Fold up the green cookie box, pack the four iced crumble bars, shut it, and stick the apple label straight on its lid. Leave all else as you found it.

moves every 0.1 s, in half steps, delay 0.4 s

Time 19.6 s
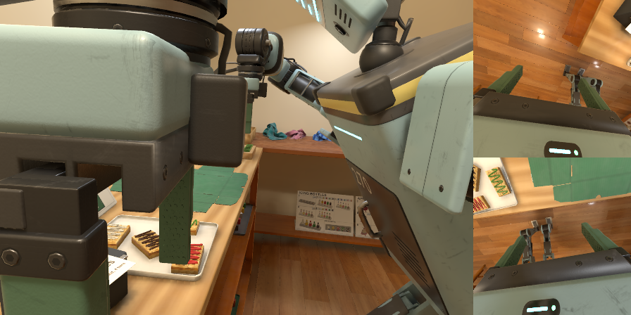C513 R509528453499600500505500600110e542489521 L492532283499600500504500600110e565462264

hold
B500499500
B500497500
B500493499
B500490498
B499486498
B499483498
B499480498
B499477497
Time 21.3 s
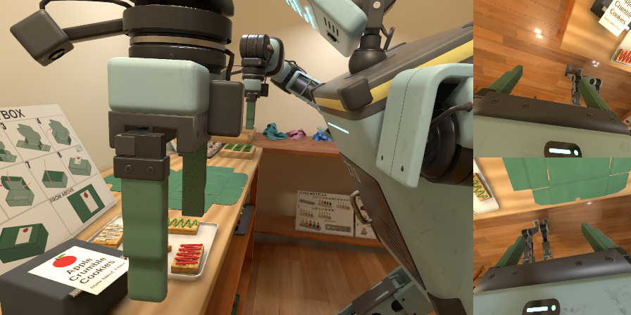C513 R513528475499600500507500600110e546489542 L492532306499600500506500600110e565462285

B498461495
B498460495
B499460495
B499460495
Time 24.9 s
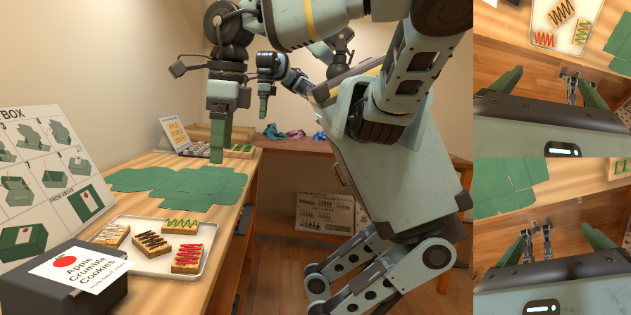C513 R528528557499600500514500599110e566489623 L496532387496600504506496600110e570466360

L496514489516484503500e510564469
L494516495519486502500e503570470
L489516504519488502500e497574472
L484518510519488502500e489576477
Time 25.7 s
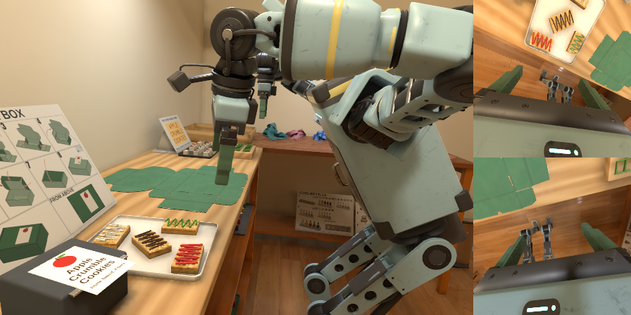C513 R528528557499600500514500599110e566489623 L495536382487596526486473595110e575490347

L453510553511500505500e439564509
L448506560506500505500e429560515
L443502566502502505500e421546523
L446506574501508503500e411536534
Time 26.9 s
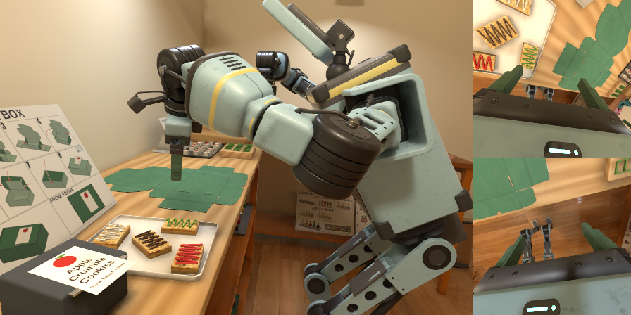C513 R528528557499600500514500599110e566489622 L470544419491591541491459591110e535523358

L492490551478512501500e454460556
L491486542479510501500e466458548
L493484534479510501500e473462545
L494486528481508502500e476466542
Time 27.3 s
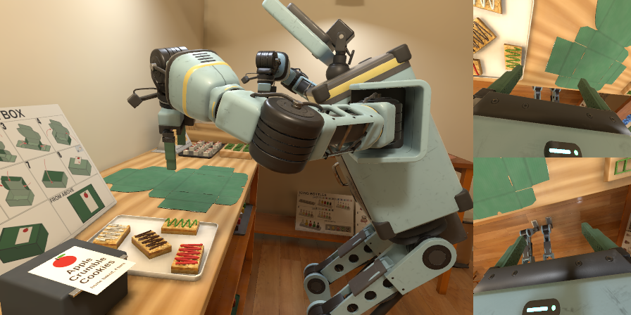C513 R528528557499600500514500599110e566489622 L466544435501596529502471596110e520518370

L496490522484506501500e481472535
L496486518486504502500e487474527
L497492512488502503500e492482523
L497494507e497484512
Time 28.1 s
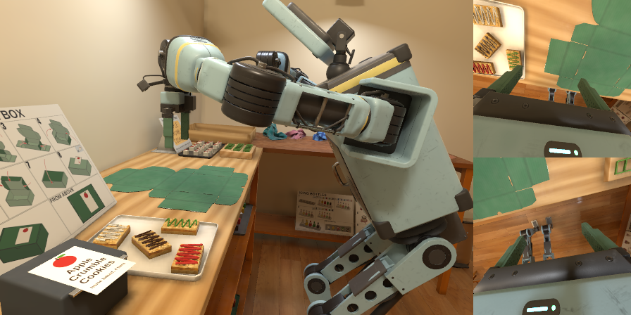C513 R528528557499600500514500599110e566489623 L464539449500600501514499599110e509504388

hold
R462522500500500500477 L479534512500502500460
R427542501500500500460 L455568525500502500460
R409552502501500498461e454514481 L444588531498500499460
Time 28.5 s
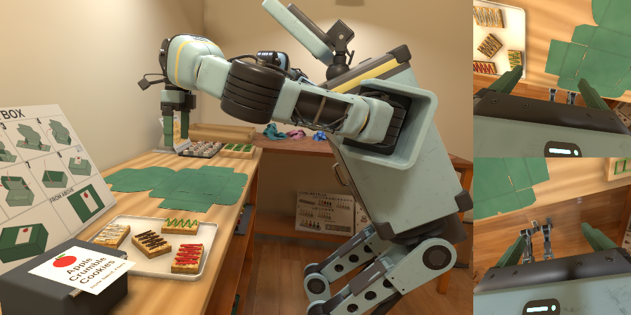C513 R528527557499600500514500599110e566489622 L463538449500600500514500599110e508503389

R410552500500500500460e454510476 L444584531500500500460
R412550499499500502467 L449582529502500501460
R412550499501500503460 L454586527499500502460
R410550500502500501473 L467594520499500502460e488538534
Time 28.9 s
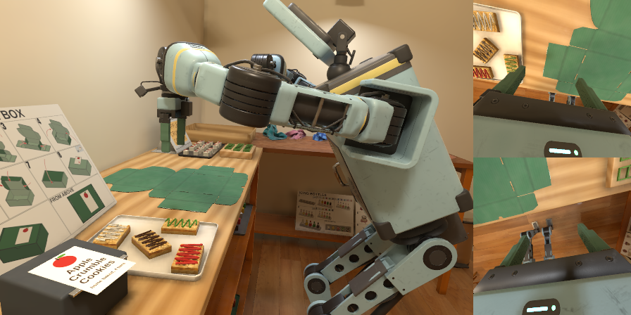C513 R521532558499600500514500599089e562491621 L459545452500600500515500599093e506506392

R409550502500500500469 L480592510502500501465e493536521
R410550500 L490558502
R412550499
R411550501501500503500 L500500500499500502500
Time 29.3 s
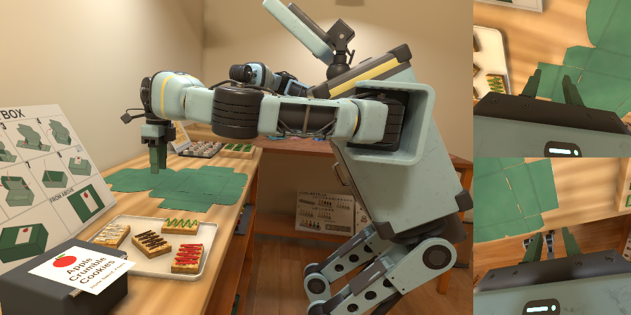C513 R502542557500600500514500599031e552494616 L448563458501600500515500599035e502514403

R410550500e451520449
R411554501 L500500500
R419558500
R441574499
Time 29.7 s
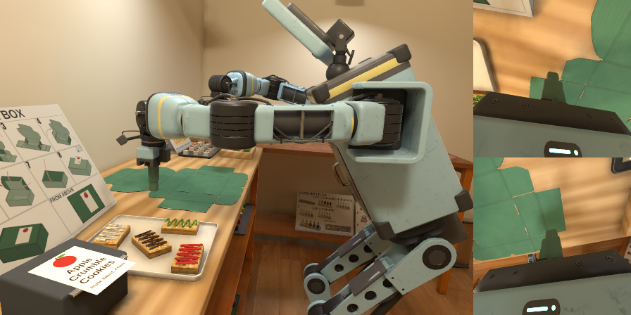C513 R483553557501600499514500599000e541499608 L445576459500600500515500599000e501519406

R465580499
R484554501
hold
R498500499
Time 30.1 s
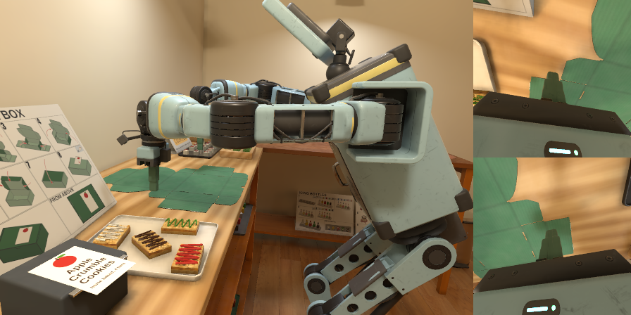C513 R464565558501600500514500599000e530505596 L445576459500600500515500599000e501519406

hold
R500502500
hold
hold
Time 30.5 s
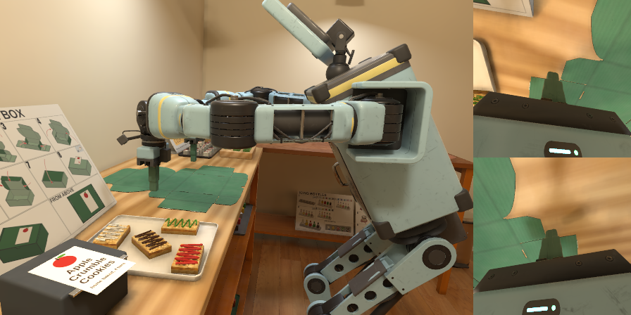C513 R460576558500600500514500599000e527511592 L445576459500600500515500599000e501519406

hold
R500522496 L500524513
R498544490 L500546524
R499544493 L500544520500502500500
R498526499 L497526505
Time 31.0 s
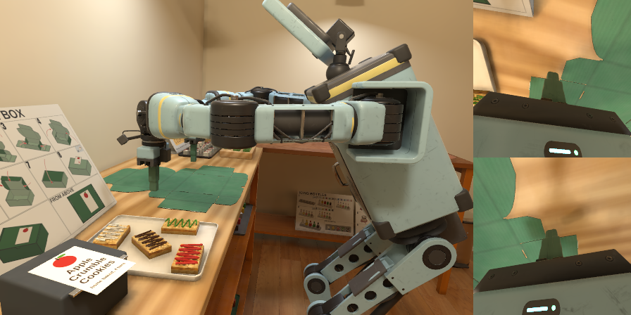C513 R460576558500600500514500599000e527511593 L445576459500600500515500599000e501519406

hold
L500504500
hold
hold
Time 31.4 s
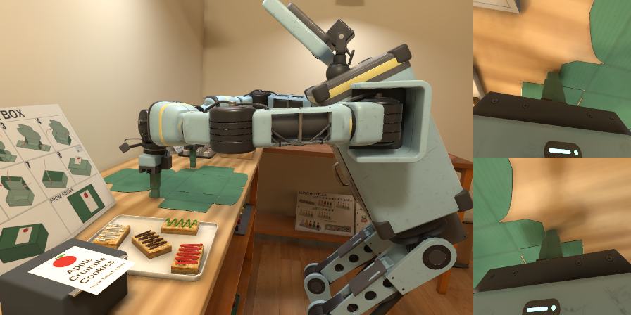C513 R459583556500600500514500599000e527515591 L445583463500600500515500599000e501523409

R498506495 L501504507
R498504490 L501504512
R497504488 L502504514
R497502488500500500500 L502502510
R498498490 L501498507
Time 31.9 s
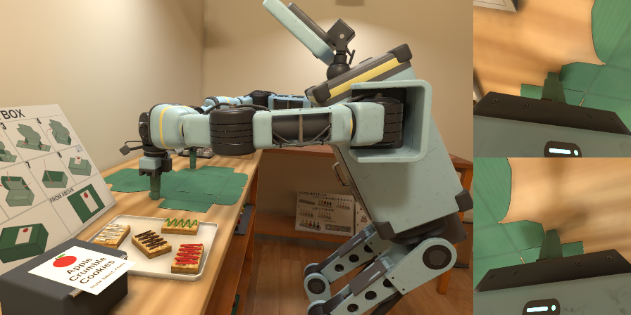C513 R459583556500600500514501599000e527515591 L446584463500600500516500599000e501523409

R499490488 L502490510
R498478486 L501478512503500499500
R497466483 L504466515
R498462477 L505462522
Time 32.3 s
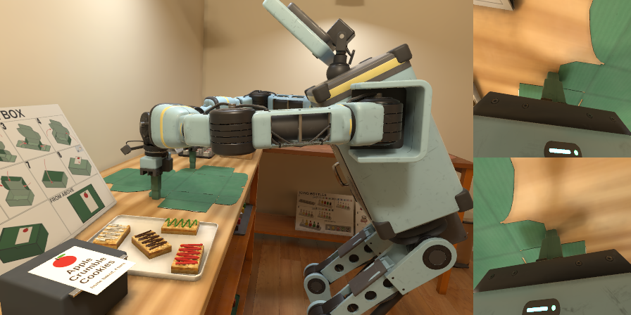C513 R459583556500600501515499599000e526515590 L446584464499600499515501599000e500523410

R498470477493500501500 L503470521505502498500
R501508498477500502500 L500510500521502497500
R504548520463498505500 L499548479537500495500
R502548510463498505500 L498546490538500494500e517538449
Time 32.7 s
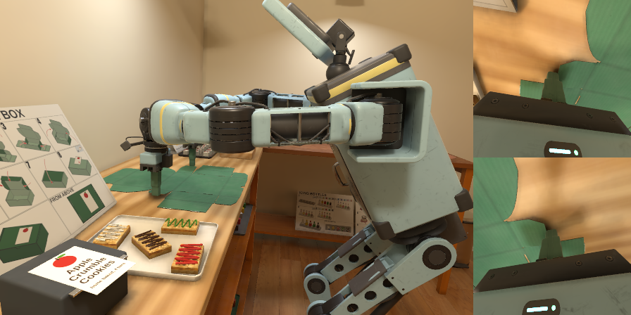C513 R459579555500600501515499599000e526513590 L446580464500600499515501599000e500522410

R498514486471500506500e515520525 L500514515530500496500
R498490477476500504500 L502490523525500498500
R498480477477500502500 L505480522523500498500
R497474472479500501500 L507472528520502496500
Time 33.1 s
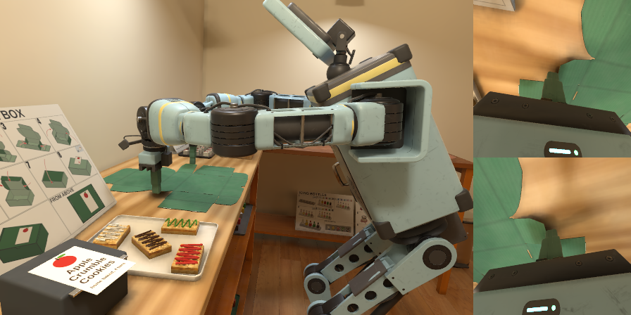C513 R459580555499599487515513598000e529516595 L446581464502599512515488598000e502525404

R496470465486500502500 L508470535514502498500
R494470455 L509472542
R493472457 L506472540
R493472457503500499500 L506472540496500498500
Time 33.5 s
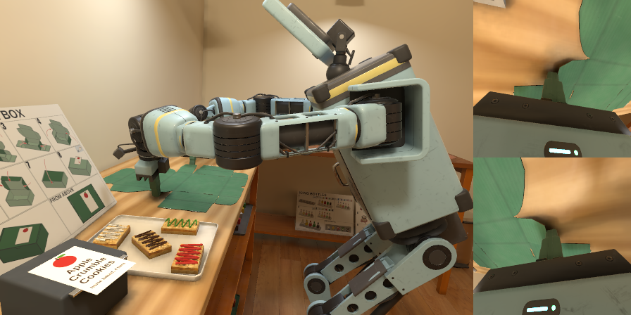C513 R459580554495595469514531594000e532519599 L446581465504595531514469594000e504527400

R494478455507500499500 L508478545493500501500
R492488450509500500500 L508490550491500500500
R491500449509500500500 L507500552491500500500
R493512453 L507512547
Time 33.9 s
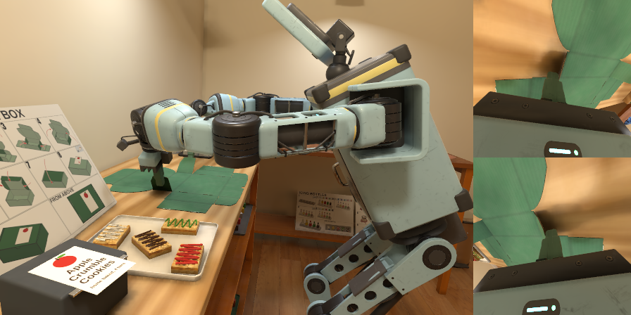C513 R458573546495593463514537592000e531518598 L447574473505593537514463592000e503526402

R493520457 L507520543e493500534
R494524460 L506522540
R495522463 L505520537
R497526474 L504526524502500501500
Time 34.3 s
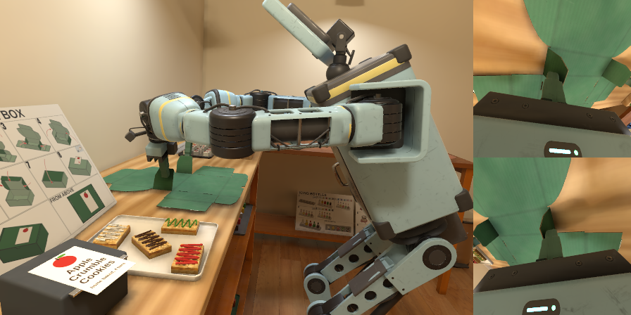C513 R456571536495595469514532594000e526515590 L449572483505595531514468594000e500524411

R499530488497500501500 L501532512504500502500
R500528500495500502500 L500528500504500500500
R499520506496500500500 L498520495
L498508495503500499500
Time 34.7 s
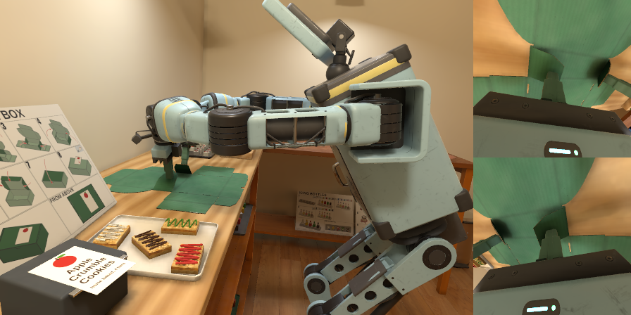C513 R455575527496595469514531594000e523517584 L450576492505595531514469594000e499525418

R501496503 L499498497
R500460504504500500500e496464498 L498464495493500501500
R501422507512500499500e496442494 L500422491486500502500
R505400509516500499500 L503400488483500503500
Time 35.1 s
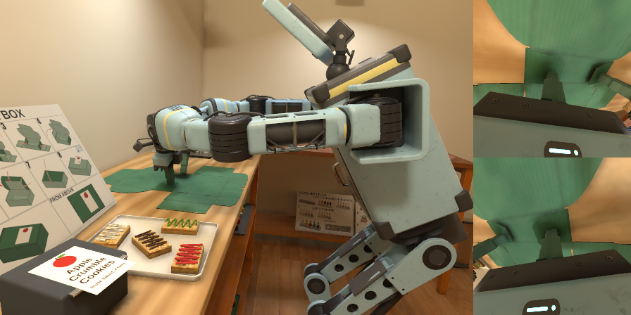C513 R455580526495594467514534593000e523521583 L450581493505594533514467593000e500528418

R515410516517500497500 L509410480484500501500
R536440537517500497500 L525440456484500501500
R559474558517500497500 L542472429483500503500e510474432
R572496569517500497500 L551498414483500503500e514484418
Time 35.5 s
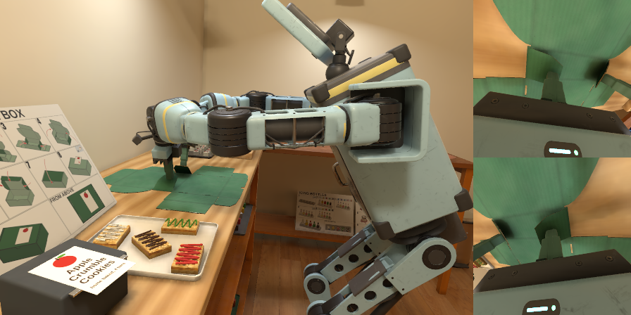C513 R454572527496595470514530594000e523514583 L450573492504596529514471594000e499523418

R577506567517500497500 L555506411484500501500
R581516562517500497500 L561516416482500500500
R586518553517500497500e545490559 L568520426482500500500
R591524536513500495500e542488548 L578526441485500500500
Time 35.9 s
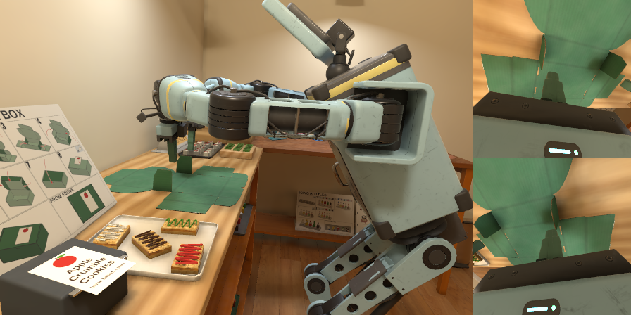C513 R462559534497598483514518597000e526505589 L455560483502598517515483597000e500515412

R594528520511500496500e541496545 L586530454489500499500
R596532512e538510542 L589534460494500499500
R593536508e539510540 L587536465
R577552505e530518531 L572552474
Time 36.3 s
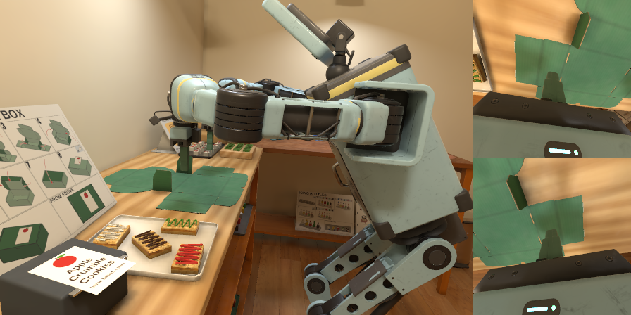C513 R479561547498600495514505599000e536503603 L468563465500600505515495599000e505514395

R557562505 L553562481
R530544503 L529546489
R509514500
hold
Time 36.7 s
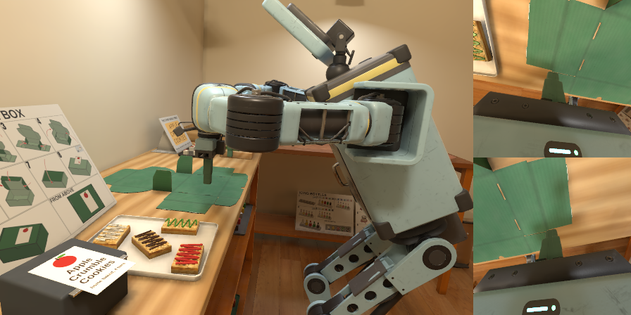C513 R499568551499600500515500599000e544503612 L486569456499600500515500599000e510516383

hold
hold
R500504491 L500506496
R500512482500498500500 L500512491
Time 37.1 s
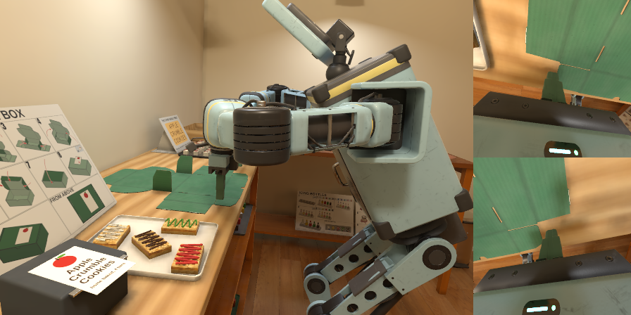C513 R507577551500600500515500599000e547507615 L493578454500600500515500599000e513520379

R499524484 L500522496500502500500
R499532488 L500530504
R499528493 L501530507500500500500
R500518496 L500520504
R501510494 L501508507
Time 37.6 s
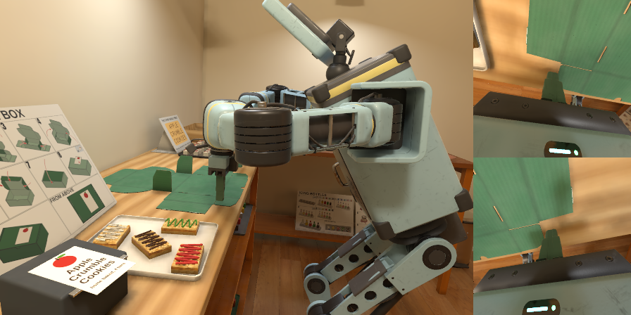C513 R507578549500600500514500599000e545507614 L493579453500600500515500599000e514521378

R499504488 L501504512
R500504487 L502504514
R499504488 L501502512
R500498491 L502498510
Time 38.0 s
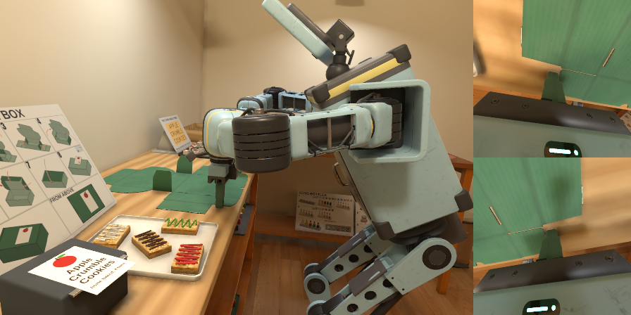C513 R507583547500600500514500599000e543510612 L493584454500600500515500599000e513524379

R498490490 L502490510
R499478488 L503478512
R499466484 L503466517e493482510
R498462477 L503462521e491474509
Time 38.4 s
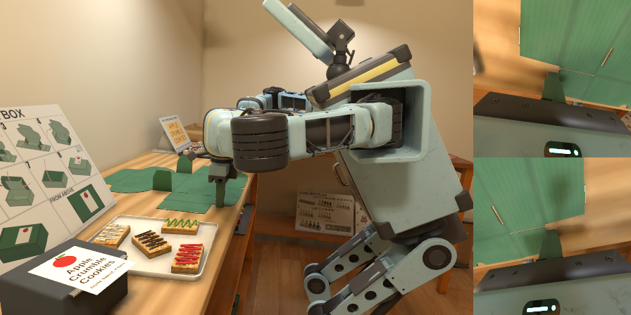C513 R507583546500600501514499599000e542510611 L493584455500600499515501599000e512524381

R499470479493500501500 L503470521507502499500e496484505
R501512503477498502500 L500510500523502498500
R505548522463498505500 L497548479537500495500
R502546510463500505500 L500544491538500494500
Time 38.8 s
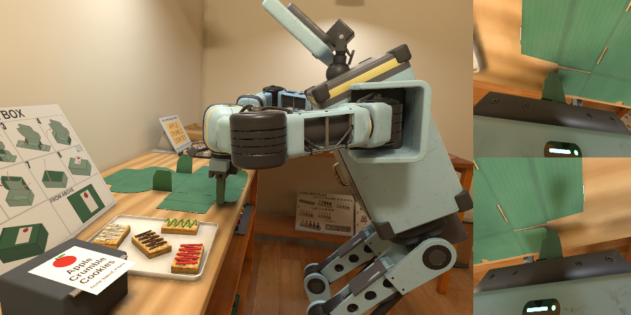C513 R507579546500600501514499599000e542508611 L493580455500600498515502599000e512522381

R498514486470500504500e531522523 L501514516530500496500
R496492476474500503500e518504513 L502492523526500497500
R498480477476500504500 L502480523523500498500
R497472472480498504500 L505472527519502498500
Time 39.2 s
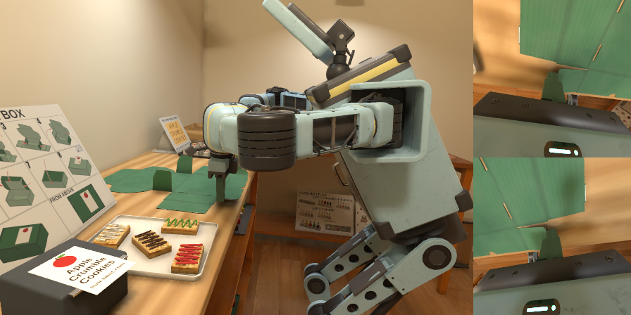C513 R507580546498599487514513598000e549512617 L493581455502599512515488598000e517523375

R496468465486498502500 L506468534514502498500
R495470458 L509470542
R493472459 L507472543
R493472457503500499500 L506472545497500501500
